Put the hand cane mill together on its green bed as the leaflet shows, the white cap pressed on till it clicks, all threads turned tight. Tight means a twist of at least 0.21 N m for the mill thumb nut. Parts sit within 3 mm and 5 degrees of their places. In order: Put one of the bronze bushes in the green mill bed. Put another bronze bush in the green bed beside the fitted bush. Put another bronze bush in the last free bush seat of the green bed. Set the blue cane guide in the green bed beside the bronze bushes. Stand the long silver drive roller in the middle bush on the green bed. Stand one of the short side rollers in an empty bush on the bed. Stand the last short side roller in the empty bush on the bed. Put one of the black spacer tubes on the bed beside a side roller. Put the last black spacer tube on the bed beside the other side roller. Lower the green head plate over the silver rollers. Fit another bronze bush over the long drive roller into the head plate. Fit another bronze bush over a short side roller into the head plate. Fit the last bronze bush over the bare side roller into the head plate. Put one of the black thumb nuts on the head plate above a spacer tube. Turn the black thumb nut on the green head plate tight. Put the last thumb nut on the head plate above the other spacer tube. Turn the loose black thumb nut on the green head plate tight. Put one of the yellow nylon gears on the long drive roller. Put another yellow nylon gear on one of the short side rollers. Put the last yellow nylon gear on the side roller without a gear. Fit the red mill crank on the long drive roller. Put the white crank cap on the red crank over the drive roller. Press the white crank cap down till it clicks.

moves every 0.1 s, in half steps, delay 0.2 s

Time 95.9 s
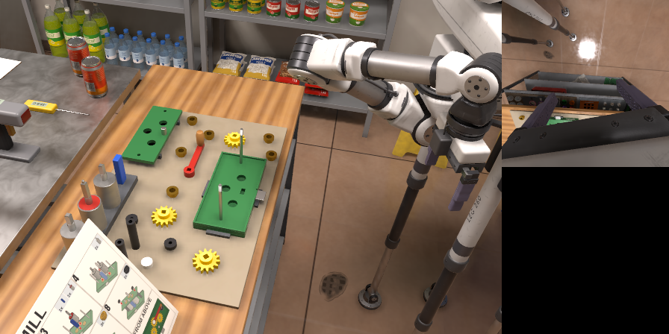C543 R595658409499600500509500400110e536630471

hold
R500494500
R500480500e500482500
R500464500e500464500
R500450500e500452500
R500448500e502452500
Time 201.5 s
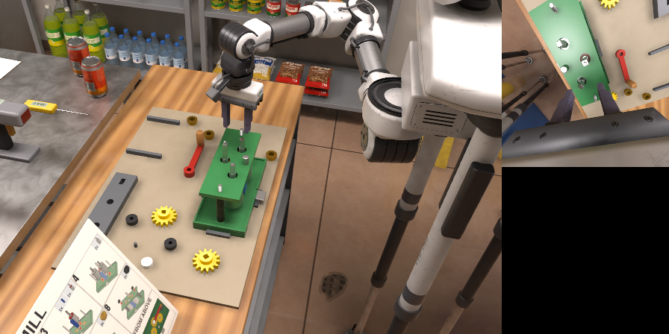C543 R496684483500600500409500542044e571637532

R453550605503544501500
R452554603501544502500
R455560600501542502500
R457568592500538500500
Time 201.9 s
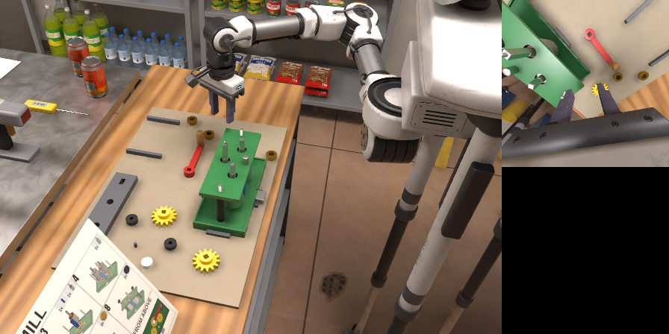C543 R486693504501600500427501568044e571641533

R462574580500532500500
R470574560503524501500
R480570540503516501500
R489558519501508502500
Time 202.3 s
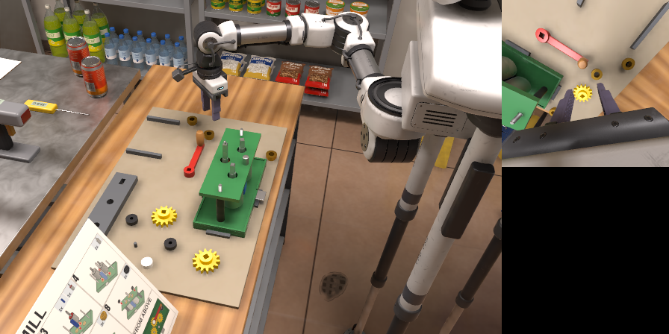C543 R478706522501600499447501585044e567648534

R496540506
R498522501
R499508498
hold
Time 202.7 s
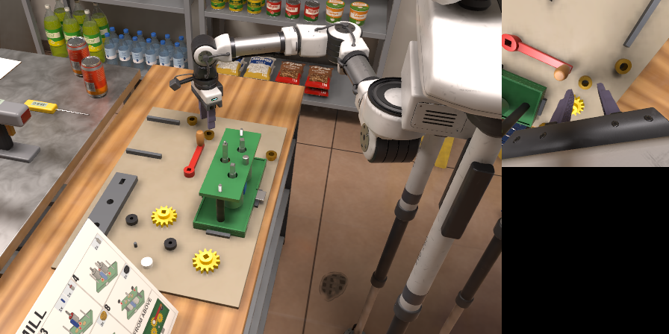C543 R475717528501600500454501589044e565654534

hold
hold
R502516499
R504532500
R504542500
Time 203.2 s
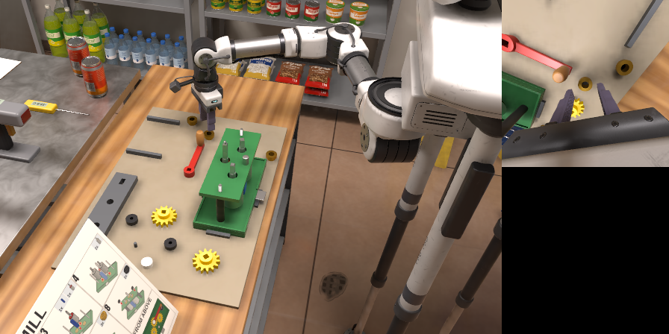C543 R475718528500600500454500589044e565654534

R503540501
R502532499
R502522499
R500510500
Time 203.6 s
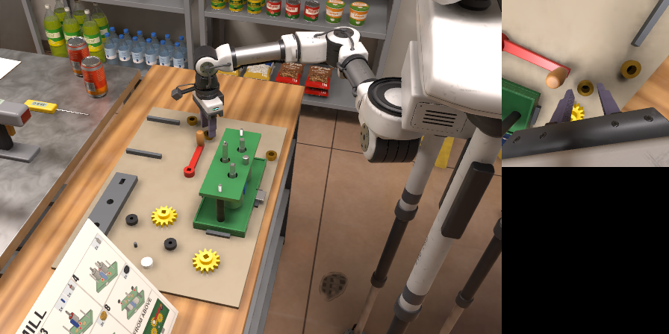C543 R475726528500600500454500589044e565658534

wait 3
R500500500500500500460
R500500500500500500460
R500500500500500500460
hold
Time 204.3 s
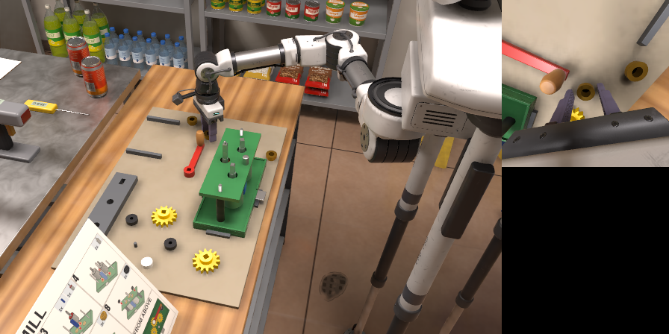C543 R476729528500600500454500589044e565659534

R500500500500500500469
hold
R500488500
R500470500
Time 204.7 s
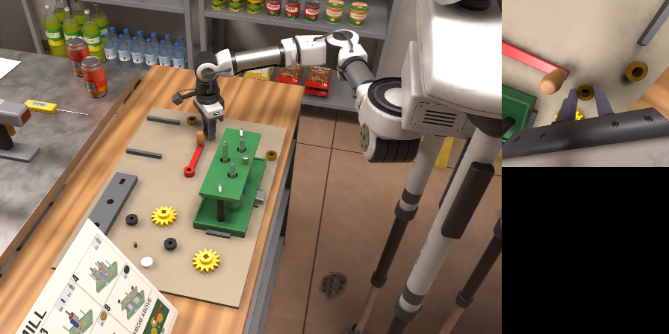C543 R476729528500600500454500589030e565659534

R502442490500504500500
R505414475500510500500
R510398454500516500500
R516394435500522500500e509448495
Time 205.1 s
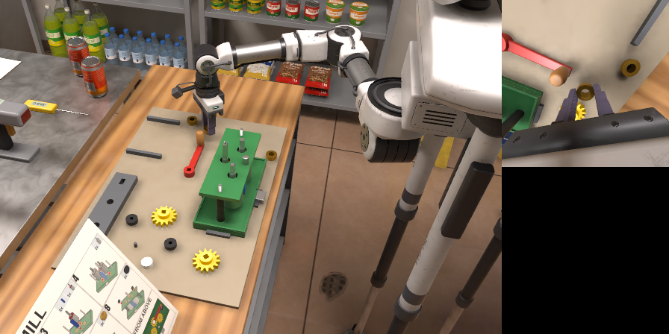C543 R476721526500600500455500589030e566656534

R520400420499528498500
R523406409499532498500
R524414402499534498500
R526420397500536500500
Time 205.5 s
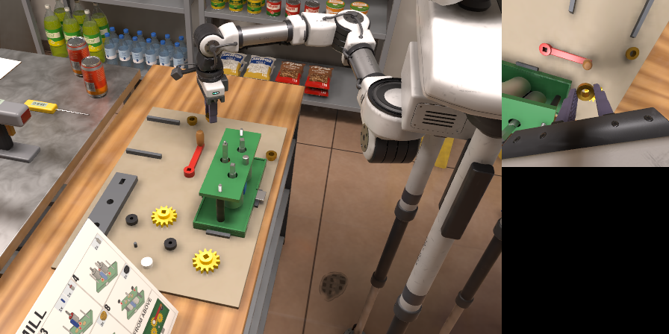C543 R479700513500600500471500596030e568645534

R526428392500536500500
R527432390498538501500
R526442392497538499500
R524454398497536499500e474468484
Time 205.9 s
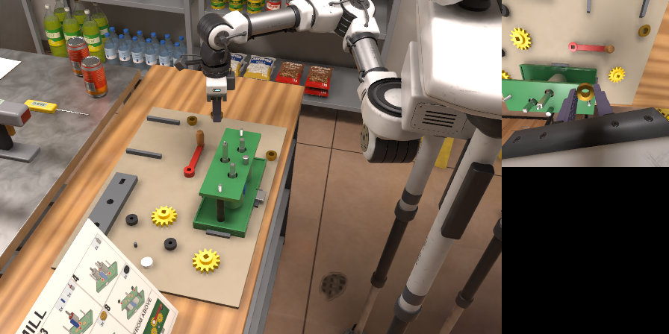C543 R485684492500600501495499600030e567633531

R520474416499528498500e468496494
R514496439500520500500e472506499
R509512464498514501500
R504522482
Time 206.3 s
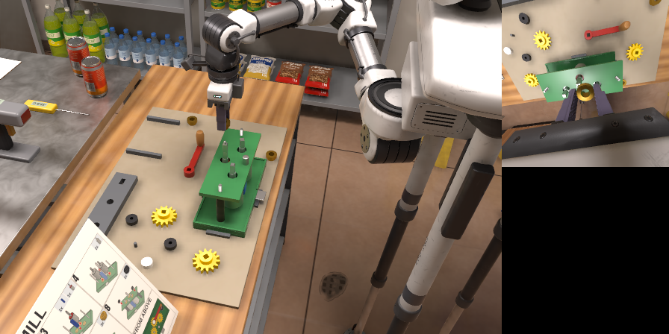C543 R490677474500600501518499598030e563626528

R502520495
hold
hold
hold
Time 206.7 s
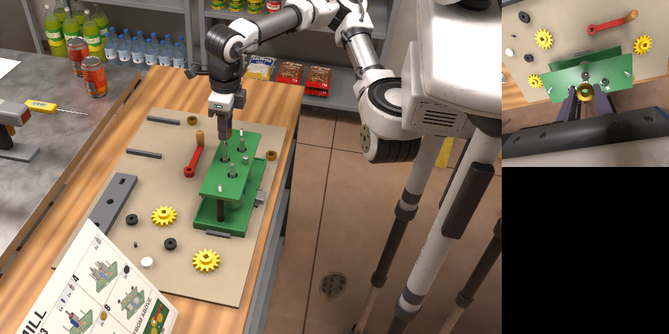C543 R491680470500600500522500598030e561628528

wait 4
R498502501
R498508501
R498510501
R500512500
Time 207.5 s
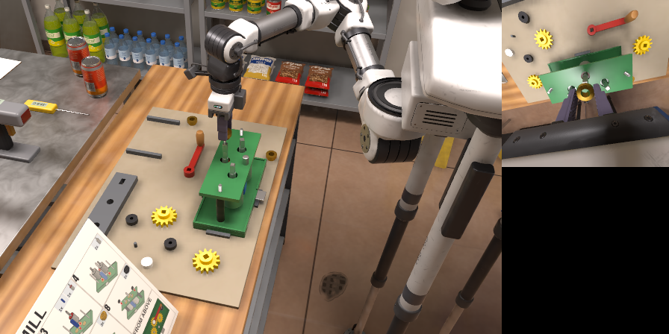C543 R490681470500600500522500598030e561628528

R500512500
R500512500
R500512500
R500512500
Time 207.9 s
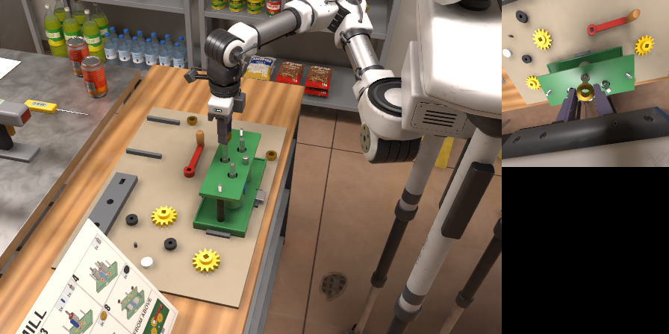C543 R490683471500600500522500598030e560629528

R500512500
R500510500
R502510499
R502512499
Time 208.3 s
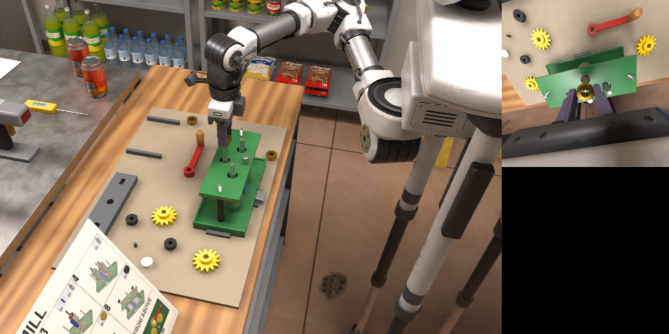C543 R490686471500600500522500598030e560630529

R500512500
R498512501
R500512500
R500512500
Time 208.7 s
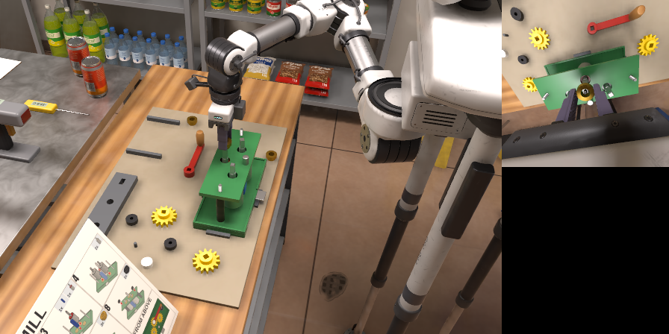C543 R490688471500600500522500598030e560631529

R500510500
R500510500
R500512500
R500512500
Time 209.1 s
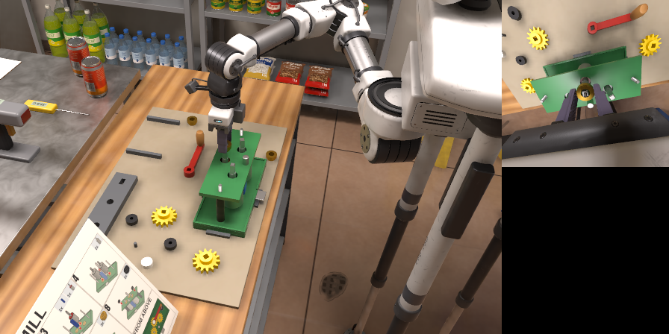C543 R490690471500600500522500598030e560632529

R500512500
R500512500
R500512500
R500512500
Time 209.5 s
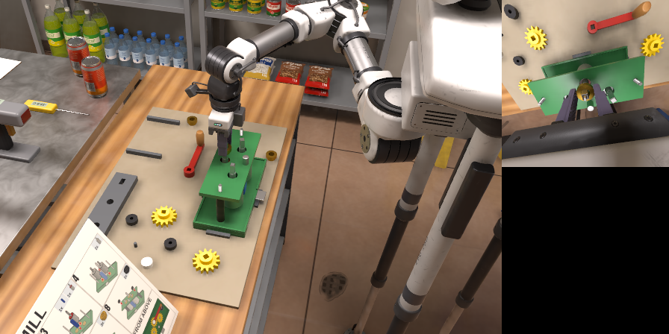C543 R490693471500600500522500598030e560633529

R500512500
R500512500
R500512500
R500510500
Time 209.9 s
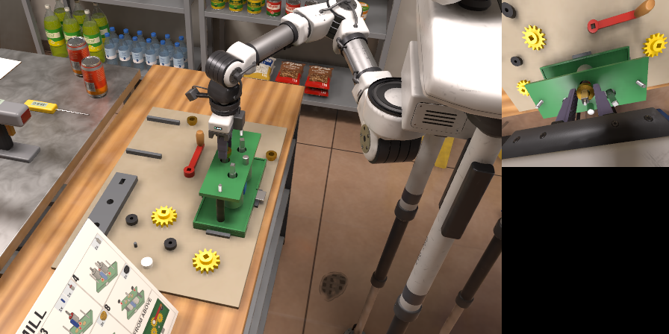C543 R490695471500600500522500598030e559634530

R500510500
R500512500
R500512500
R500512500
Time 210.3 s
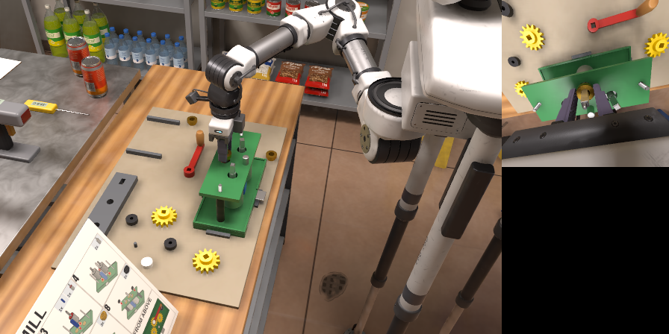C543 R490698471500600500522500598030e559635530

R500512500
R500512500
R500508500
R500504500
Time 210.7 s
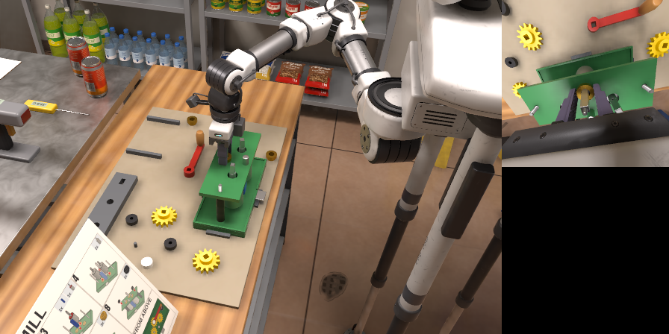C543 R490700471500600500522500598030e559636530

hold
hold
R500500500
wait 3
R500500500500500500514
hold
hold
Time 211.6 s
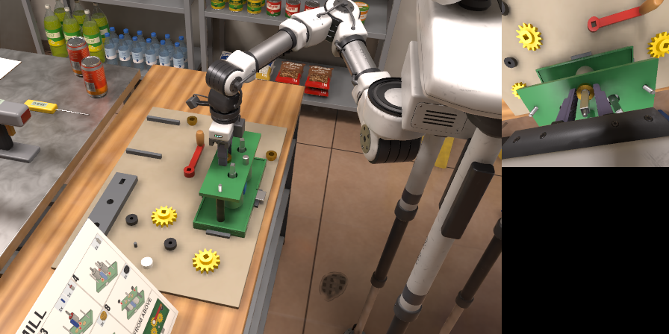C543 R490701471500600500522500598030e559636530

hold
R500494500
R500478500
R500454500
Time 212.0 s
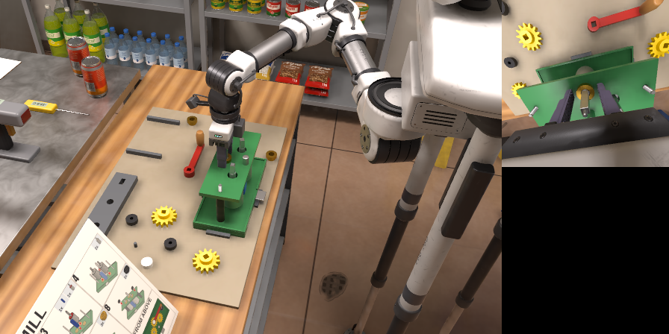C543 R490701471500600500522500598044e559636530

R500428500
R500418504
R496428513
R486454534
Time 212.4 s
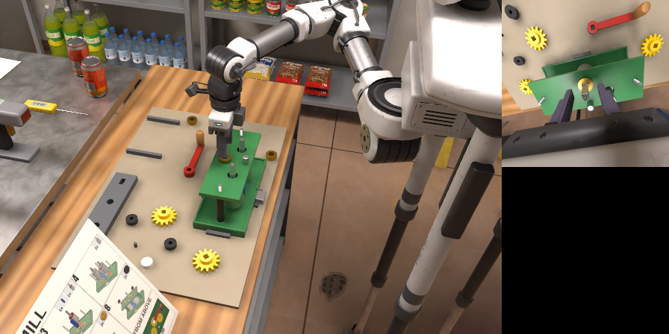C543 R490690471499600500522500598044e560632529

R474486567
R463510598
R457530614
R456540619502500499500
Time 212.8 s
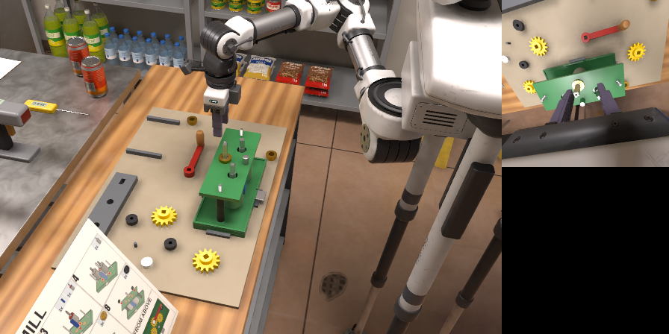C543 R487682480500600500522500598044e562629529

R456548619
R455552618
R456556615
R456560615
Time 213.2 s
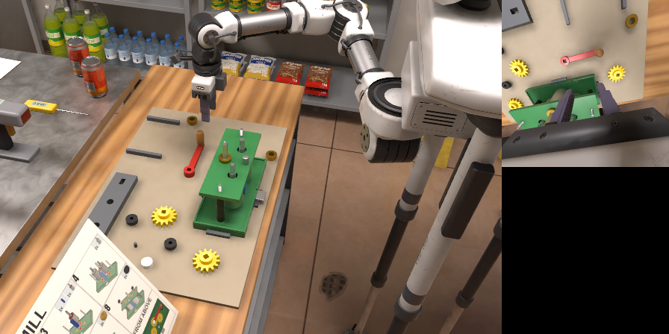C543 R478690503501600500522500598044e564636531

R456562615
R458564611
R461564603
R465564590
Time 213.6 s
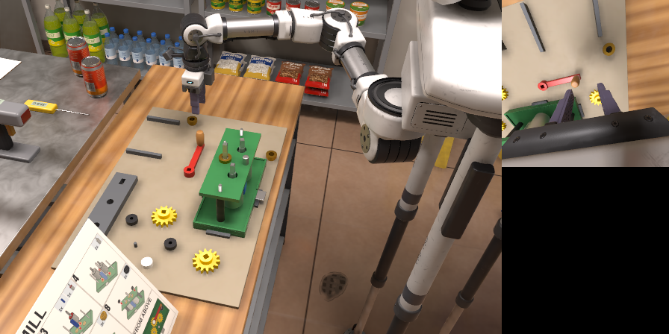C543 R469702526501600500522500598044e560644532

R470558569
R481552546
R490540521
R496528506
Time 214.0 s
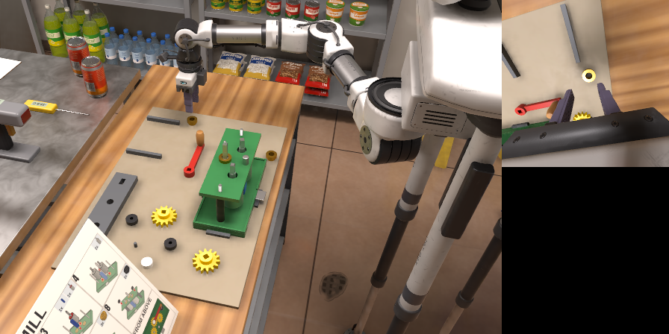C543 R462714543501600499522500598044e552652531

hold
hold
R500500500
hold
